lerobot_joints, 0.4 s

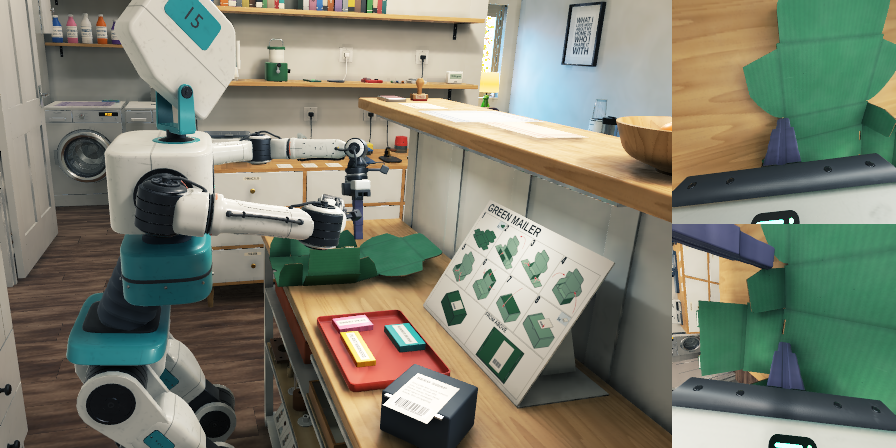R joints 80 -2 -96 75 94 -41 71, 437 251 817, 0 68 -73, 0 -73 -68, 0. L joints 86 44 -82 69 -84 88 -155, 570 278 859, 1 -21 -98, 0 -98 21, 0. Torso joints 280. Base. Camera 132 -1316 1400, 22 93 -29, 98 -22 3
{"right_j1.pos": 79.9, "right_j2.pos": -1.9, "right_j3.pos": -95.5, "right_j4.pos": 74.8, "right_j5.pos": 94.0, "right_j6.pos": -40.7, "right_j7.pos": 71.2, "right_grip.pos": 0, "left_j1.pos": 86.4, "left_j2.pos": 43.8, "left_j3.pos": -82.2, "left_j4.pos": 69.1, "left_j5.pos": -83.6, "left_j6.pos": 88.1, "left_j7.pos": -154.8, "left_grip.pos": 0, "t1.pos": 280.4, "forward.pos": 0.0, "left.pos": 0.0, "turn_left.pos": 0.0}

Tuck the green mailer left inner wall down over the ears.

{"right_j1.pos": 79.6, "right_j2.pos": -2.5, "right_j3.pos": -96.1, "right_j4.pos": 73.8, "right_j5.pos": 93.8, "right_j6.pos": -41.1, "right_j7.pos": 71.2, "right_grip.pos": 0, "left_j1.pos": 87.2, "left_j2.pos": 51.2, "left_j3.pos": -81.2, "left_j4.pos": 83.0, "left_j5.pos": -83.5, "left_j6.pos": 88.6, "left_j7.pos": -148.7, "left_grip.pos": 0, "t1.pos": 279.9, "forward.pos": -0.1, "left.pos": 0.0, "turn_left.pos": 0.0}
